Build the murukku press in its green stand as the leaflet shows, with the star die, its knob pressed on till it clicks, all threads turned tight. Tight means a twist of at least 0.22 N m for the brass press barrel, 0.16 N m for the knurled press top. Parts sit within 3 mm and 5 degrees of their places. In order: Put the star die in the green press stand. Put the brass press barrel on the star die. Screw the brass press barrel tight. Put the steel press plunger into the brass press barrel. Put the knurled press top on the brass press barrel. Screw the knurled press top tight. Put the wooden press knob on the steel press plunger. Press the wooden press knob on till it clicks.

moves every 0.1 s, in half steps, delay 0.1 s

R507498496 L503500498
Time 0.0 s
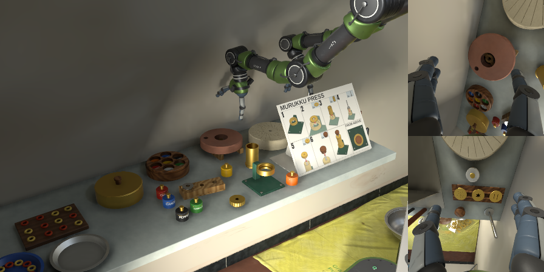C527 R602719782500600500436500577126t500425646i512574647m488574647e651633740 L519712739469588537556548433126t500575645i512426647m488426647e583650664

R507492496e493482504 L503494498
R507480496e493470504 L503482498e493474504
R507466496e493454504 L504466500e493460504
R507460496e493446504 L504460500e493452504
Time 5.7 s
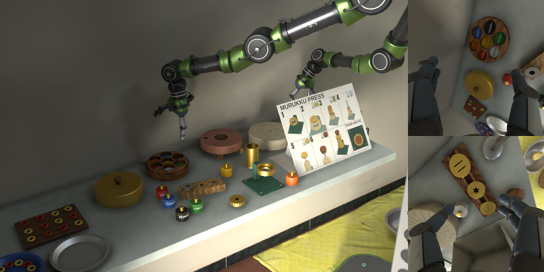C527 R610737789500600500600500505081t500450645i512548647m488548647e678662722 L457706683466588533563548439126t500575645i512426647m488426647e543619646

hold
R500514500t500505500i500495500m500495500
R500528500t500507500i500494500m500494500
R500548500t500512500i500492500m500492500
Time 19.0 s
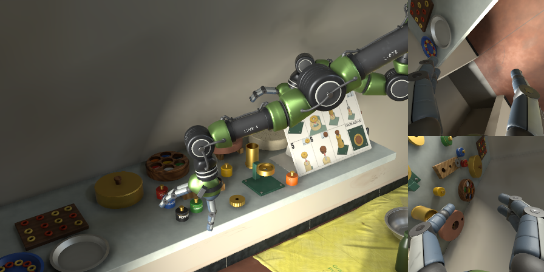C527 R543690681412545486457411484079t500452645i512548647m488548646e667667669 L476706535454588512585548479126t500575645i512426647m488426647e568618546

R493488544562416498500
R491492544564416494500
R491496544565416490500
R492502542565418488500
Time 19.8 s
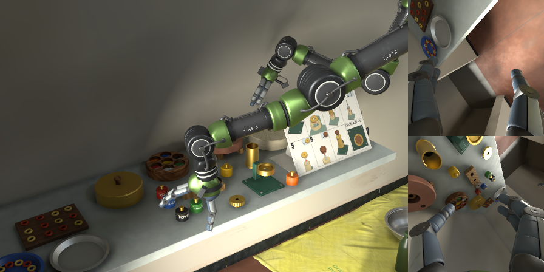C527 R540691695454579459513460409079t500452645i512548647m488548646e647662676 L476706535454588512585548479126t500575645i512426647m488426647e568618546

R493604522564424472500
R495624518562428472500
R497636512558434473500
R498636506550444475500
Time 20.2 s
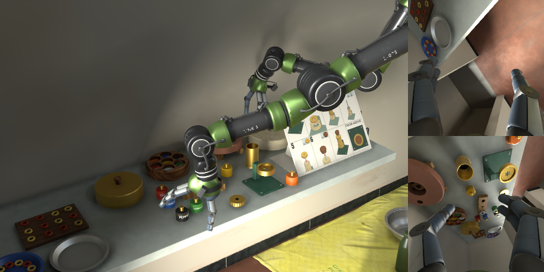C527 R539710699485597479551489415079t500452645i512548647m488548646e640660675 L476706535454588512585548479126t500575645i512426647m488426647e568618546

R502618500537458480500
R502590498527472488500
R504552500514484493500
R504524500
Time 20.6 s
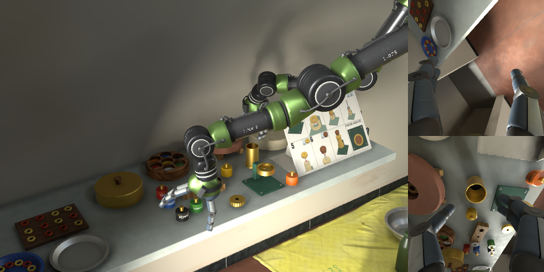C527 R538730700500600499570499429079t500452645i512548647m488548646e636658673 L476706535454588512585548479126t500575645i512426647m488426647e568618546

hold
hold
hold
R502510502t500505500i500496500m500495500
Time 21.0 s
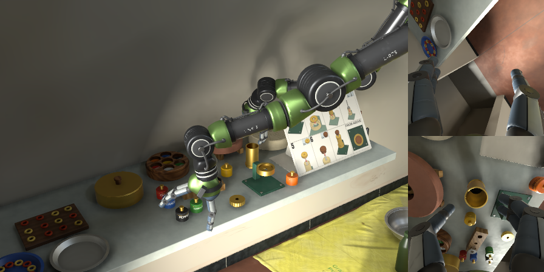C527 R539731700500600500571500430079t500452645i512548647m488548646e636658673 L476706535454588512585548479126t500575645i512426647m488426647e568618546

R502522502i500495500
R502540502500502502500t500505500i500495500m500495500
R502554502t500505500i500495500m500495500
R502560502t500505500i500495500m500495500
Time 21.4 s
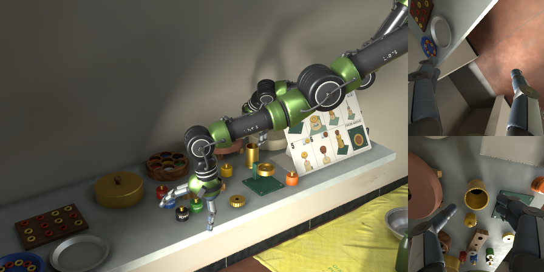C527 R538736700500600500571500430069t500456645i512543647m488543646e634657674 L476706535454588512585548479126t500575645i512426647m488426647e568618546

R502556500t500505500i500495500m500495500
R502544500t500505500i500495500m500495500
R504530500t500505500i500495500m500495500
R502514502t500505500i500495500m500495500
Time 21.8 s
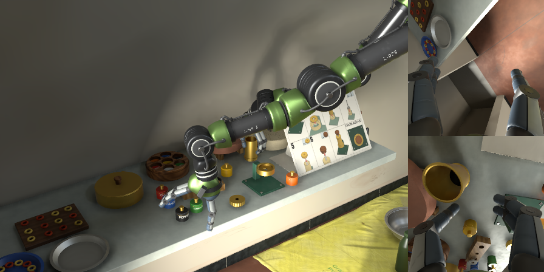C527 R538745700500600500571500429058t500462645i512538647m488538646e630655674 L476706535454588512585548479126t500575645i512426647m488426647e568618546

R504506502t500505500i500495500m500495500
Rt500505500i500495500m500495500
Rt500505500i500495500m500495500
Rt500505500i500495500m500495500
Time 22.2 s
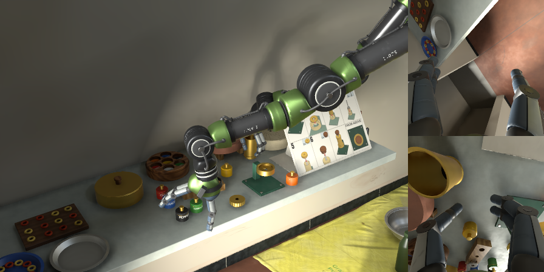C527 R538746700500600500571500429047t500468645i512532647m488532646e629654674 L476706535454588512585548479126t500575645i512426647m488426647e568618546

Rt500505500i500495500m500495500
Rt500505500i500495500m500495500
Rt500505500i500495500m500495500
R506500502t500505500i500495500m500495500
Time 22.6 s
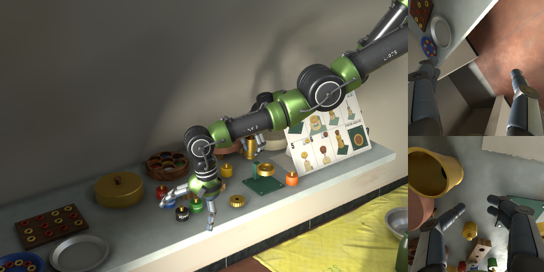C527 R538746700500600500571500429036t500474645i512527647m488527646e629654675 L476706535454588512585548479126t500575645i512426647m488426647e568618546

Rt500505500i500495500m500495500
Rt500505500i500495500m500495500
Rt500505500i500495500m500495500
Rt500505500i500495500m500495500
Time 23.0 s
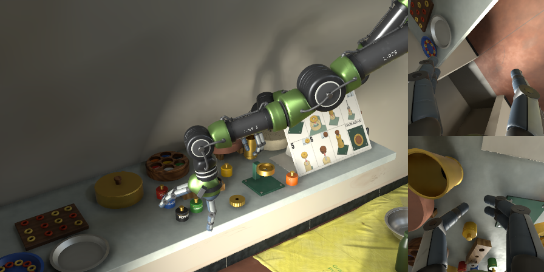C527 R538746700500600500571500429024t500479645i512521647m488521646e629654675 L476706535454588512585548479126t500575645i512426647m488426647e568618546

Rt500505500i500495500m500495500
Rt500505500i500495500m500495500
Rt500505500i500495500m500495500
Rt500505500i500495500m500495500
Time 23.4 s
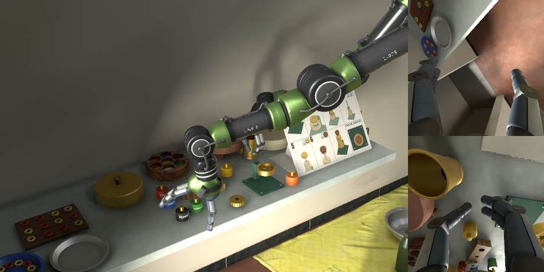C527 R538746700500600500571500429013t500485645i512516647m488515647e629654675 L476706535454588512585548479126t500575645i512426647m488426647e568618546

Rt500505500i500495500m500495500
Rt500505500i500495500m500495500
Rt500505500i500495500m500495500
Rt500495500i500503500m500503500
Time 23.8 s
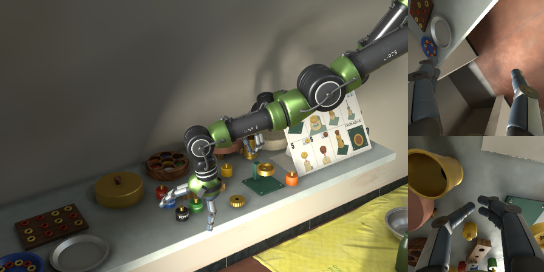C527 R538746700500600500571500429002t500491645i512510647m488510647e629654675 L476706535454588512585548479126t500575645i512426647m488426647e568618546

Rt500485500i500512500m500513500
R504496500t500477500i500521500m500521500
R502480500t500473500i500526500m500526500
R504454500t500472500i500528500m500528500
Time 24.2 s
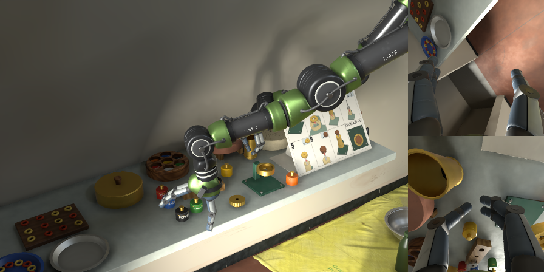C527 R538746700500600500571500429029t500476646i512522647m488522647e630655674 L476706535454588512585548479126t500575645i512426647m488426647e568618546

R504416502496504504500i500521500m500521500
R504380504490510505500
R506358506479524513500
R508350508467540518500t500498500
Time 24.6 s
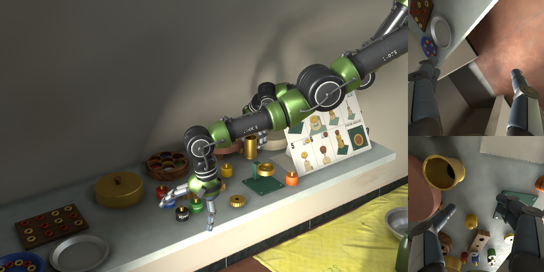C527 R538730700497600497568500427076t500453646i512546647m488546647e638659674 L476706535454588512585548479126t500575645i512426647m488426647e568618546

R509362513454556525500
R507378516444570531500
R509404519438578532500
R509424519436580532500m500501500
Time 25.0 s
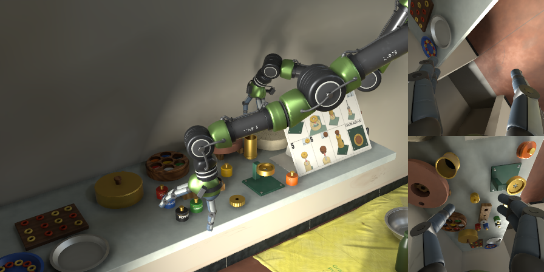C527 R539706702476594474540486409078t500451646i512547647m488547647e644661677 L476706535454588512585548479126t500575645i512426647m488426647e568618546

R509446519436582530500
R507460516438582528500
R507470516438584524500
R507472514439584522500
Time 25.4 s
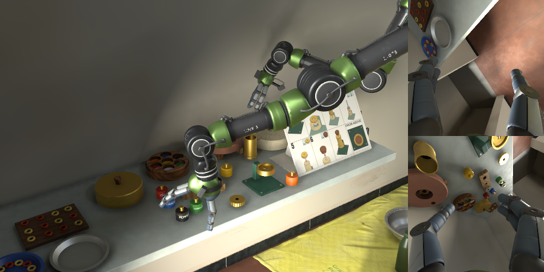C527 R539696704443573462499454411079t500451646i512547647m488548647e651663677 L476706535454588512585548479126t500575645i512426647m488426647e568618546

R507474514437584522500
R507474514437584520500
R505472514439586518500
R505472514439586514500
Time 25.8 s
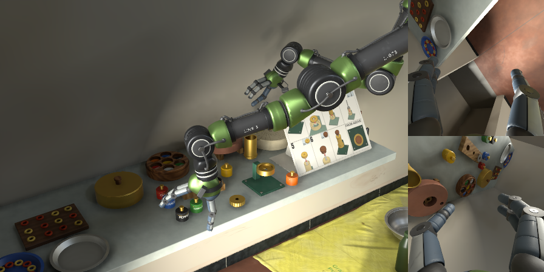C527 R539690707418551475468423445079t500451646i512547647m488548647e658665675 L476706535454588512585548479126t500575645i512426647m488426647e568618546

R505470512437586512500
R503470512437586512500
R503468512437586510500
R503468514436586506500
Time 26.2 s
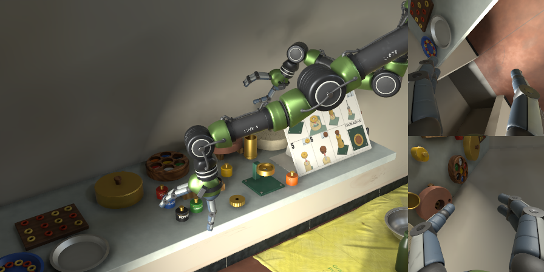C527 R539684709409540505459409498079t500451646i512547647m488548647e661666673 L476706535454588512585548479126t500575645i512426647m488426647e568618546

R501466514436586504500
R501464516434586502500
R501466516434586500500
R499466516434584498500
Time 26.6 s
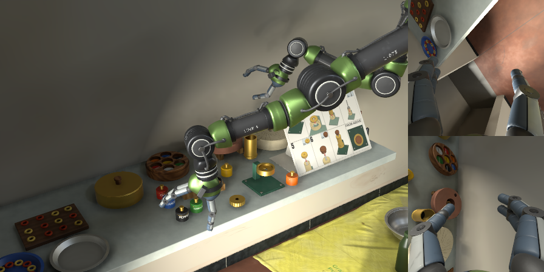C527 R539678712419547535475418552079t500451646i512547647m488548647e657665674 L476706535454588512585548479126t500575645i512426647m488426647e568618546

R499480516432584496500
R499498518432582494500
R499536518430582492500
R499572518430580490500
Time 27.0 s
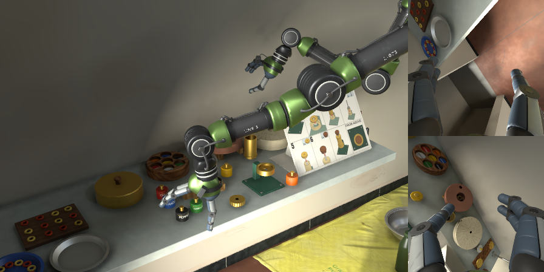C527 R539675715442566548510447584079t500451646i512547647m488548647e648662677 L476706535454588512585548479126t500575645i512426647m488426647e568618546

R499610514433574488500
R501634512439568488500
R501648510447558489500
R502654508455548489500
